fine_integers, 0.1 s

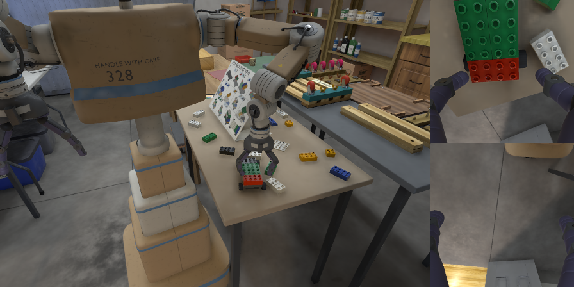R 318 -261 307, 0 0 -100, 0 100 0, 126, tips 0 -74 146, 0 74 147. L 317 283 76, 1 -1 -100, 42 91 -1, 76, tips 0 46 146, 0 -46 146. Base. Camera 851 -81 604, -78 32 -54, 40 92 -3
31845,-26070,30667,-3,-31402,-17,12610,0,-7440,14611,0,7366,14673,31705,28303,7568,6747,30599,-114,7561,0,4597,14607,0,-4624,14646,0,0,0

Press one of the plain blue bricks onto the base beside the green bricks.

31851,-26054,30654,-1,-31412,-12,12610,0,-7436,14613,0,7361,14675,32583,32174,8952,8079,30288,-120,7451,0,4594,14616,0,-4512,14676,-5,0,-4
